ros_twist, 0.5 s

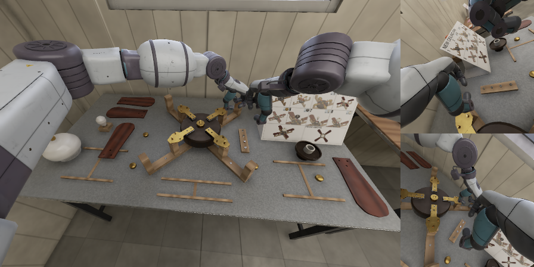R 640 -112 275, 1 1 -100, 96 28 1, 22, tips 24 28 133, 25 87 135, 9 54 92. L 801 -67 170, 2 -5 -100, -43 90 -6, 9, tips 24 -35 132, 27 -76 134, 8 -54 92. Base. Camera 218 13 615, 66 11 -75, 16 -99 0

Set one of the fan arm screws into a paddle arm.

right_twist: {linear: {x: 0.000, y: 0.000, z: 0.000}, angular: {x: 0.00, y: 0.00, z: 0.00}}
right_gripper: {position: 0.022}
right_thumb: {thumb_x: 0.000, thumb_y: 0.000, thumb_z: 0.000}
right_index: {index_x: 0.000, index_y: 0.000, index_z: 0.000}
right_middle: {middle_x: 0.000, middle_y: 0.000, middle_z: 0.000}
left_twist: {linear: {x: 0.037, y: -0.074, z: -0.072}, angular: {x: 0.00, y: -0.02, z: -0.09}}
left_gripper: {position: 0.004}
left_thumb: {thumb_x: -0.001, thumb_y: 0.001, thumb_z: 0.005}
left_index: {index_x: -0.003, index_y: -0.015, index_z: 0.006}
left_middle: {middle_x: 0.000, middle_y: 0.000, middle_z: 0.007}
cmd_vel: {linear: {x: 0.000, y: 0.000}, angular: {z: 0.000}}
